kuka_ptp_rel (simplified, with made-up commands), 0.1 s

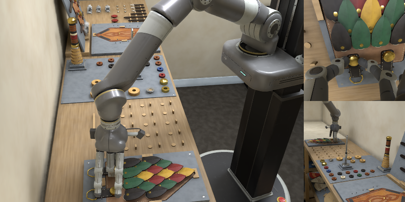R joints -14 57 5 76 -17 54 -63, 698 198 41, 1 3 -100, 39 92 4, 20, tips 0 -24 176, 30 123 159, 0 19 177, -30 122 159. Torso joints 829. Base. Camera 864 953 861, -30 -75 -59, -93 36 2

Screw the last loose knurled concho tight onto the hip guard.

PTP_REL {A1 0.00, A2 0.10, A3 0.00, A4 -0.15, A5 -0.02, A6 0.10, A7 -0.04}
GRIP(0.0)
SET_thumb({thumb_x 0.0, thumb_y 1.1, thumb_z -1.6})
SET_index({index_x 0.0, index_y -3.5, index_z 2.4})
SET_middle({middle_x 0.0, middle_y -0.4, middle_z -1.0})
SET_ring({ring_x 0.0, ring_y -4.0, ring_z 2.4})
